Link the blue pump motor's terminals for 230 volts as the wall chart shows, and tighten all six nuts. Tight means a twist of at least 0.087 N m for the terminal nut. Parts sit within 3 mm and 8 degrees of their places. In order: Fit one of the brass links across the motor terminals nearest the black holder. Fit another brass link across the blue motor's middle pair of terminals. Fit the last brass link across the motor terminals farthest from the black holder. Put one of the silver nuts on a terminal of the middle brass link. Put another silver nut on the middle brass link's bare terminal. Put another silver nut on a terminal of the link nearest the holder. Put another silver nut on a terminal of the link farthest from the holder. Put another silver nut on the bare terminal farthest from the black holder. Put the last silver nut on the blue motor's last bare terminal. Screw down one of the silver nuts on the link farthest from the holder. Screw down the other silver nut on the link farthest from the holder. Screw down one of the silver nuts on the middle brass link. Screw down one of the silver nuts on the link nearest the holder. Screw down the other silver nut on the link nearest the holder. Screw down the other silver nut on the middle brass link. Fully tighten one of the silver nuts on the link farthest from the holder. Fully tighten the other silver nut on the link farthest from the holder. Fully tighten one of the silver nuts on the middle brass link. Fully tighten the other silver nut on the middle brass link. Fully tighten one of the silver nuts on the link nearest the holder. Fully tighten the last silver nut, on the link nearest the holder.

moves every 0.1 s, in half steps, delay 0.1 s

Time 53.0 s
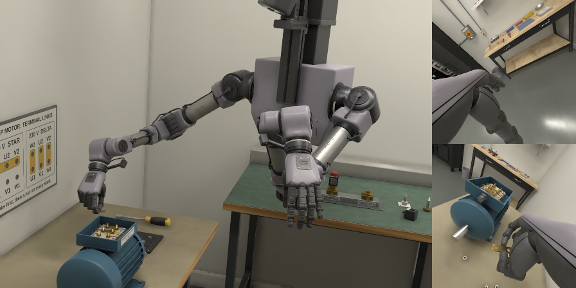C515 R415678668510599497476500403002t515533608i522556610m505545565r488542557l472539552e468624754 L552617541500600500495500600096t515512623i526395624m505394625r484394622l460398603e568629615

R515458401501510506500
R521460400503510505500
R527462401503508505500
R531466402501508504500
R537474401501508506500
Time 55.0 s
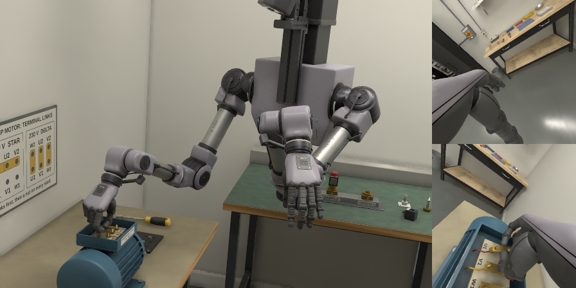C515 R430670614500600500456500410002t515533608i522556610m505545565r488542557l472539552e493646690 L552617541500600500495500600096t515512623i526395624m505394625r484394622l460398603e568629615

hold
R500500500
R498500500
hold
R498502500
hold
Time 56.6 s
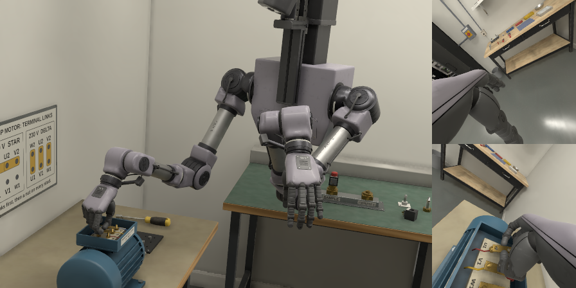C515 R429671614500600500456500410002t515533608i522556610m505545565r488542557l472539552e493646691 L552617541500600500495500600096t515512623i526395624m505394625r484394622l460398603e568629615

R502500498
R502502500
hold
R500502502
R500504502
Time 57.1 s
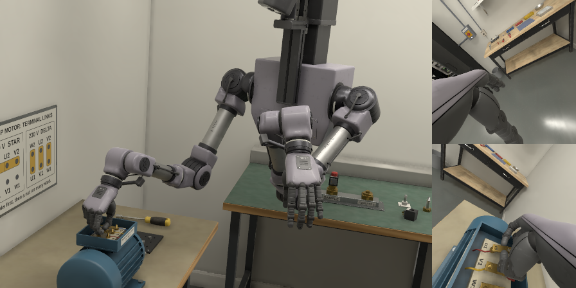C515 R429671614500600500456500410002t515533608i522556610m505545565r488542557l472539552e493646690 L552617541500600500495500600096t515512623i526395624m505394625r484394622l460398603e568629615

R500506502
R500508502
R500512502
R500514502
R502516502
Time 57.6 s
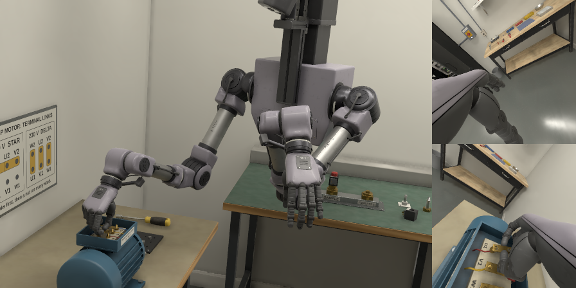C515 R429672614500600499456499410003t515533607i522556609m505545565r488542557l472539552e493646691 L552617541500600500495500600096t515512623i526395624m505394625r484394622l460398603e568629615

R502516502
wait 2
R501512504
R501510504
R502508502
R502504502
R500502502
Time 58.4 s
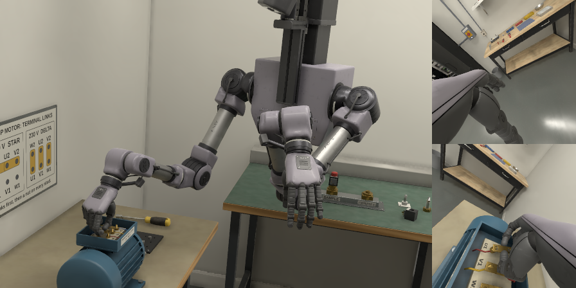C515 R429672613500600500456500410003t515533607i522556609m505545565r488542557l472539552e493646691 L552617541500600500495500600096t515512623i526395624m505394625r484394622l460398603e568629615

R500500502
R500500502
R500500502
hold
R502500502
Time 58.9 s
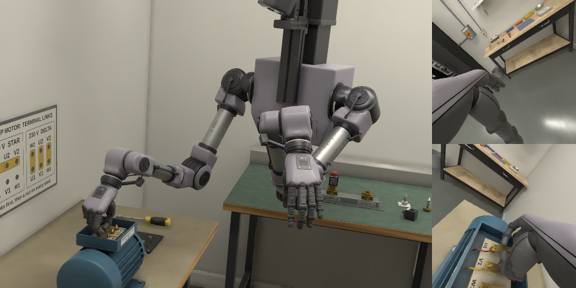C515 R429671614500600500456500410002t515533608i522556609m505545565r488542557l472539552e493646691 L552617541500600500495500600096t515512623i526395624m505394625r484394622l460398603e568629615

R501502504
hold
hold
R500502500
R500504500
R500504498
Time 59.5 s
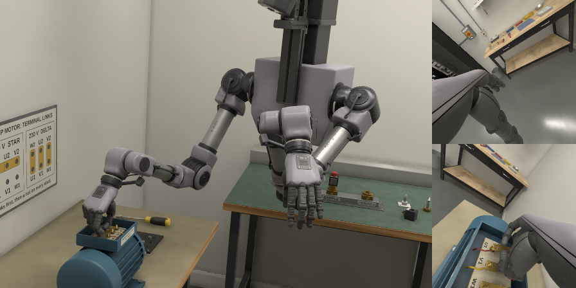C515 R429671614500600500456500410002t515533608i522556609m505545565r488542557l472539552e493646691 L552617541500600500495500600096t515512623i526395624m505394625r484394622l460398603e568629615

R500504498
R500504498
hold
R500504500
R500504502
R501506504t502504500
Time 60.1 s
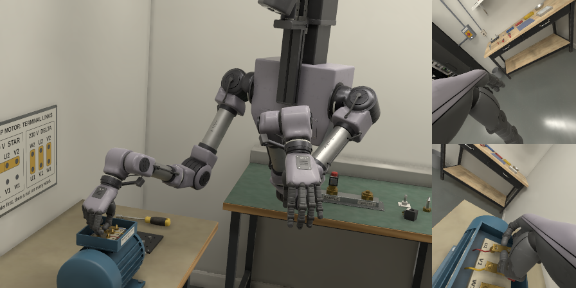C515 R429672614500600500456500410003t515533607i522556609m505545565r488542557l472539552e493646690 L552617541500600500495500600096t515512623i526395624m505394625r484394622l460398603e568629615

R501506504
R501506504
hold
R500504500
R500506500
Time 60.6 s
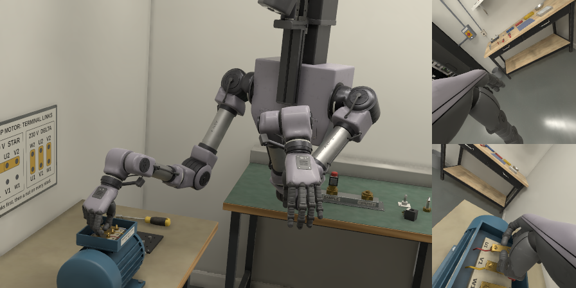C515 R429672614500600500456500410002t515533608i522557610m505545565r488542557l472539552e493646691 L552617541500600500495500600096t515512623i526395624m505394625r484394622l460398603e568629615

R498506498
hold
R498504498
hold
R500504500
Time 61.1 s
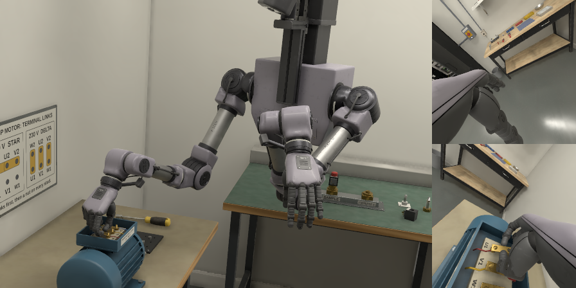C515 R429672614500600500456500410003t516533608i522556609m505545565r488542557l472539552e493646690 L552617541500600500495500600096t515512623i526395624m505394625r484394622l460398603e568629615

hold
R500506502
hold
R500508502
R500510502
R500512502
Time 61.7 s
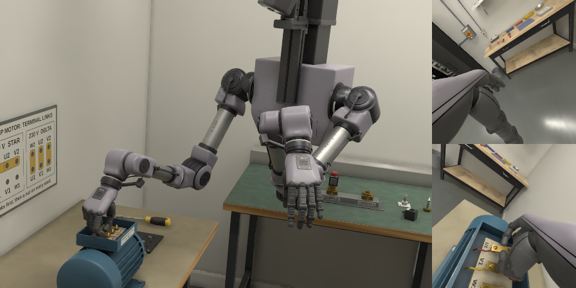C515 R429672614500600500456500410003t516533608i522556609m505545565r488542557l472539552e493646691 L552617541500600500495500600096t515512623i526395624m505394625r484394622l460398603e568629615

hold
Rt500505499
hold
hold
R500506502
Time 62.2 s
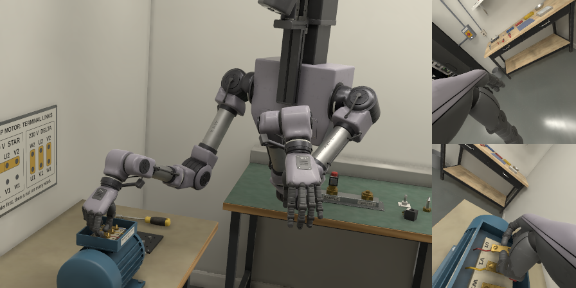C515 R429673614500600500456500410003t516533608i522556609m505545565r488542557l472539552e493646691 L552617541500600500495500600096t515512623i526395624m505394625r484394622l460398603e568629615

R500504502
R500500502
R500498502
R500496500
R498496500
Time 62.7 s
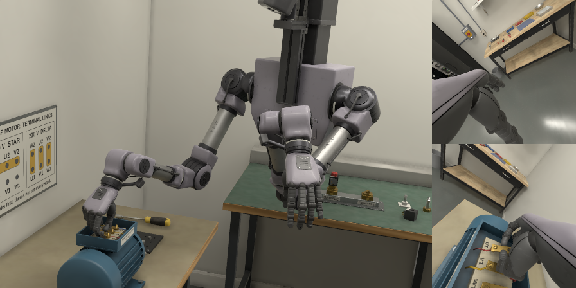C515 R429672614500600500456500410002t516533608i522556610m505545565r488542557l472539552e493646691 L552617541500600500495500600096t515512623i526395624m505394625r484394622l460398603e568629615

R498496500
R500494500
R500494500
R500494500
hold
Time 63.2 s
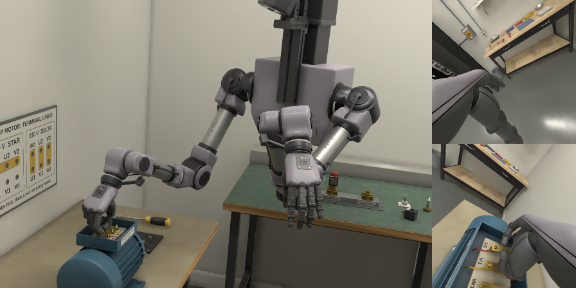C515 R429671614500600500456500410002t515534608i522556610m505545565r488542557l472539552e493646691 L552617541500600500495500600096t515512623i526395624m505394625r484394622l460398603e568629615

R500494500
R500494500
R500494500
hold
hold
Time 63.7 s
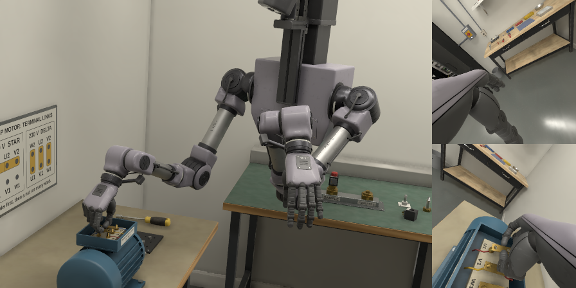C515 R429670614500600500456500410002t515534608i522556610m505545565r488542557l472539552e493646691 L552617541500600500495500600096t515512623i526395624m505394625r484394622l460398603e568629615

hold
R500502500500512500500
R502502502500522500500
R504502503500516500500
hold
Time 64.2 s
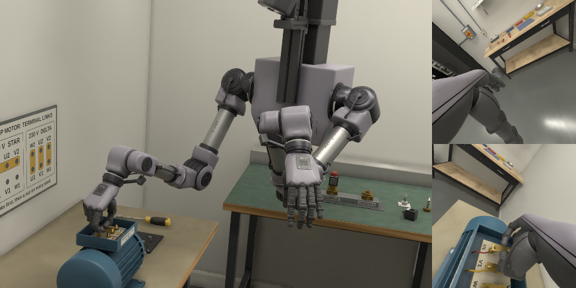C515 R430670614500600500448500415002t515534608i522556610m505545565r488542557l472539552e495646690 L552617541500600500495500600096t515512623i526395624m505394625r484394622l460398603e568629615

R498500500
hold
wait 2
R502502502
R502504502
R502504500
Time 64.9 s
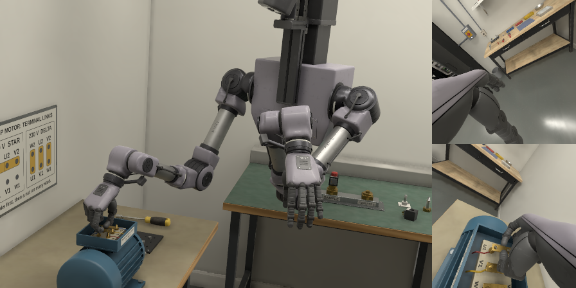C515 R430670614500600500447500415002t515534608i522556610m505545565r488542557l472539552e495647690 L552617541500600500495500600096t515512623i526395624m505394625r484394622l460398603e568629615

hold
R500502500
hold
hold
R498502500
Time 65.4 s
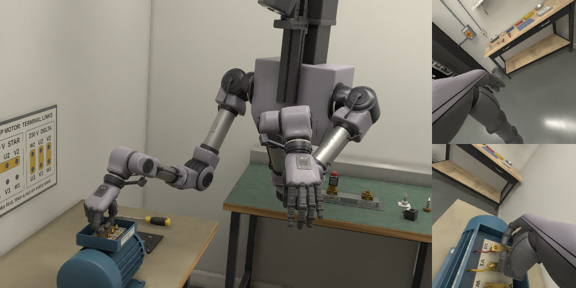C515 R430671614500600500447500415002t515534608i522556610m505545565r488542557l472539552e496647690 L552617541500600500495500600096t515512623i526395624m505394625r484394622l460398603e568629615

hold
hold
Rt500504499
hold
hold
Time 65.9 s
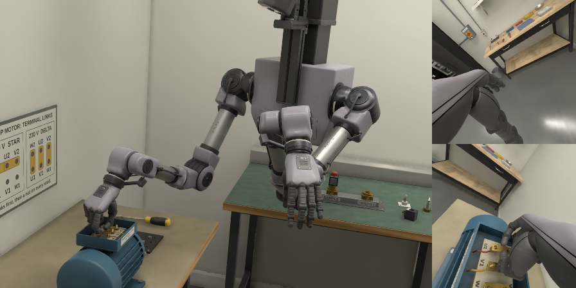C515 R430671614500600500447500415002t515534608i522556610m505545565r488542557l472539552e495647690 L552617541500600500495500600096t515512623i526395624m505394625r484394622l460398603e568629615

hold
R500502502
hold
R498502500
hold
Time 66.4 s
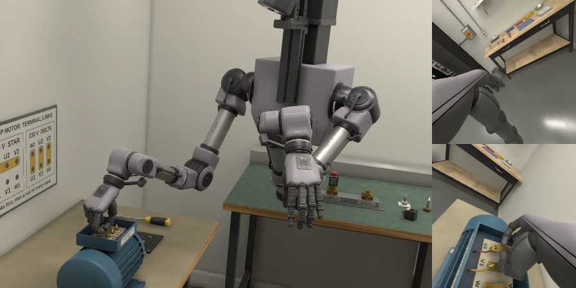C515 R429671614500600500447500415002t515534609i522556610m505545565r488542557l472539552e495647690 L552617541500600500495500600096t515512623i526395624m505394625r484394622l460398603e568629615

hold
R502500498
hold
R502500500
R502500502
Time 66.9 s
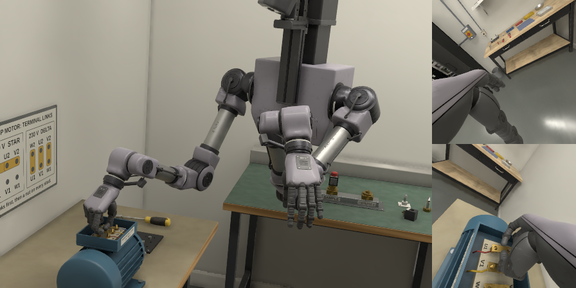C515 R430671614500600500447500415002t514534609i522556610m505545565r488542557l472539552e496647690 L552617541500600500495500600096t515512623i526395624m505394625r484394622l460398603e568629615

R500502502
R500504502
R500506502
hold
hold
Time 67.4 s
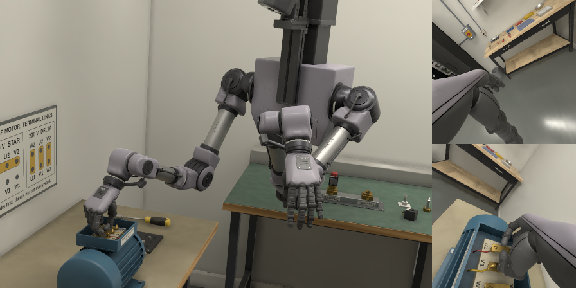C515 R430672614500600500447500415002t515534609i522556610m505545565r488542557l472539552e496647690 L552617541500600500495500600096t515512623i526395624m505394625r484394622l460398603e568629615

R500500500
hold
hold
R500502500500496500500
R500504500500492500500
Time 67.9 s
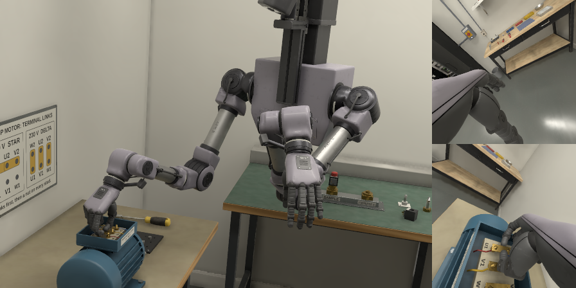C515 R429672614500600500447500415002t515534609i522556610m505545565r488542557l472539552e496647690 L552617541500600500495500600096t515512623i526395624m505394625r484394622l460398603e568629615

R500506500500492500500
R500506500500492500500
R502506500500494500500
R502506500
hold
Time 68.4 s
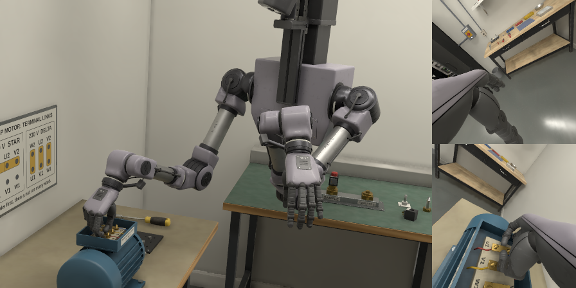C515 R429673614500600500453500412002t515534609i522556610m505545565r488542557l472539552e495647691 L552617541500600500495500600096t515512623i526395624m505394625r484394622l460398603e568629615

hold
R500502502
hold
Rt500503498i500497499
Rt500501499i500499499
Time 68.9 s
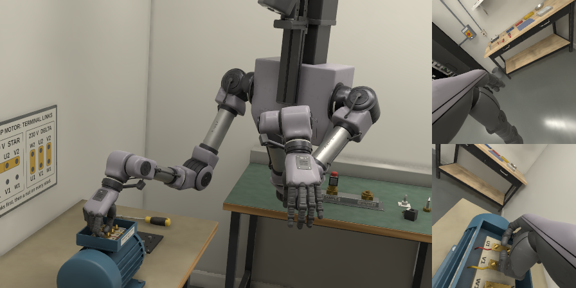C515 R430674614500600500453500412002t515534609i522556610m505545565r488542557l472539552e495647691 L552617541500600500495500600096t515512623i526395624m505394625r484394622l460398603e568629615

R500500500t500499500i500501500
hold
Rt500498500i500501500
Rt500498500i500502500m500500501r500500501l500500501
Ri500504500m500499505r500498505l500499504
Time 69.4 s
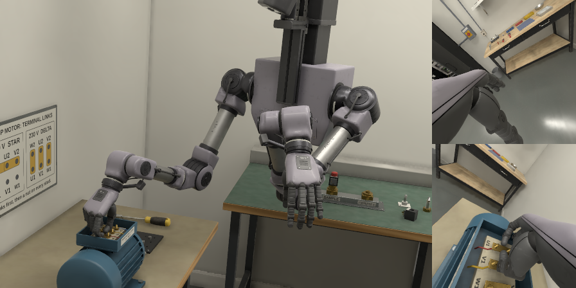C515 R429674614500600500453500412003t515533609i522557610m505545565r488542557l472539552e495647691 L552617541500600500495500600096t515512623i526395624m505394625r484394622l460398603e568629615

Rm500500506r500499505l500498505
Rm500500506r500499506l500499505
Rm500499504r500499504
R500500500
Rl500500501
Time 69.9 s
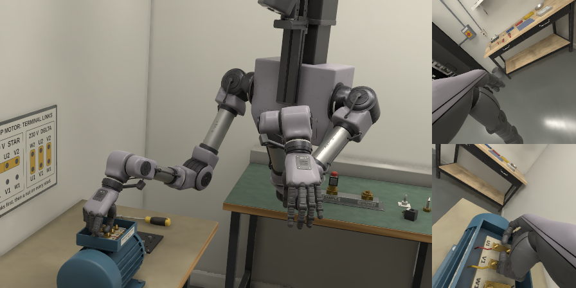C515 R430674614500600500453500412006t515531609i522560609m505544572r489541564l473538558e495647691 L552617541500600500495500600096t515512623i526395624m505394625r484394622l460398603e568629615

R500498500
R500496500i500501500
R500492500t500499500i500502500
R500476500t500497500i500504500m500500501r500500501
R500462502498500502500
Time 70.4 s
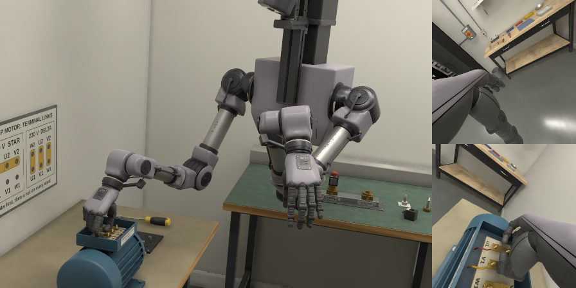C515 R430672614500600500453500412007t515531609i522562609m505543573r489540565l473538559e494647691 L552617541500600500495500600096t515512623i526395624m505394625r484394622l460398603e568629615

R496460512493498507500i500502500
R491466527487496514500l500500501
R485478552482492521500
R478492573479492527500t501500500
R473506587479492529500
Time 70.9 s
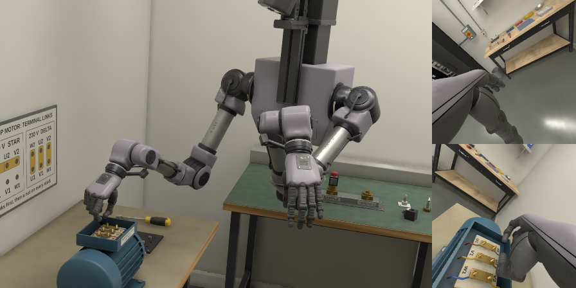C515 R427664622487599489457484411011t515528609i522565610m505543574r489540566l473538560e493649701 L552617541500600500495500600096t515512623i526395624m505394625r484394622l460398603e568629615

R471518590481492531500
R471526590485492532500
R471532586489492531500
R472538584495494528500
R470544580503494521500
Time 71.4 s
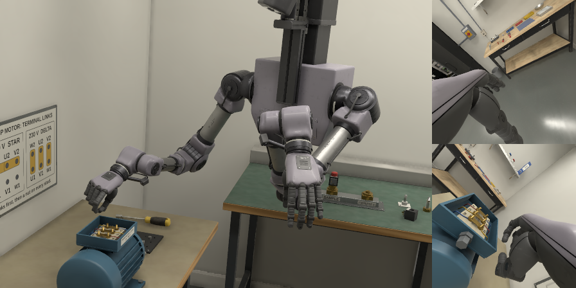C515 R418669645462589474472462412011t516528609i522565610m505543574r489540566l473538560e490646741 L552617541500600500495500600096t515512623i526395624m505394625r484394622l460398603e568629615

R471548578508494513500
R469550576513494506500
R470554572517494495500
R471558566519496485500
R469564564520494477500
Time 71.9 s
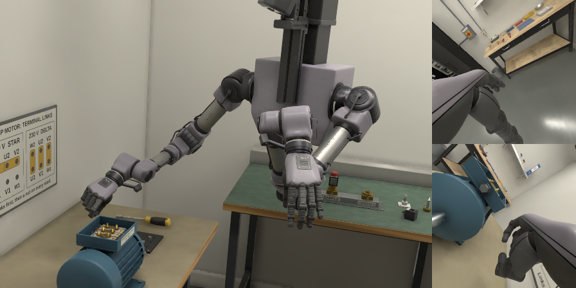C515 R410683666459589481479470407011t516528609i522565610m505543574r489540566l473538560e485635759 L552617541500600500495500600096t515512623i526395624m505394625r484394622l460398603e568629615

R472570558521492473500
R473574550519492469500
R479578541518492466500
R483580530514492468500
R489580518511492469500
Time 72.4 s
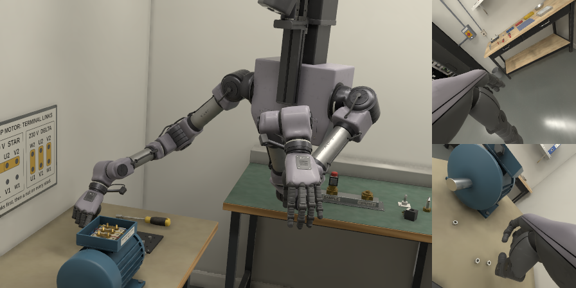C515 R403703681485599495481492402011t516528609i522565610m505543574r489540566l473538560e475631755 L552617541500600500495500600096t515512623i526395624m505394625r484394622l460398603e568629615

R495568507508494477500
R498550502504496487500
R500530502
R500510502502500498500
hold
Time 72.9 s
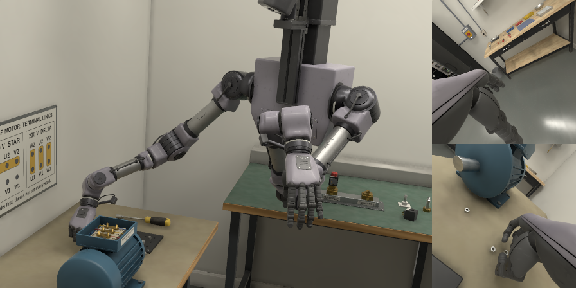C515 R403717682500600499485499401011t516528609i522565610m505543574r489540566l473538560e471635736 L552617541500600500495500600096t515512623i526395624m505394625r484394622l460398603e568629615

hold
R512510498502510500500
R523520498500518500500
R522530500500514500500
R508528499
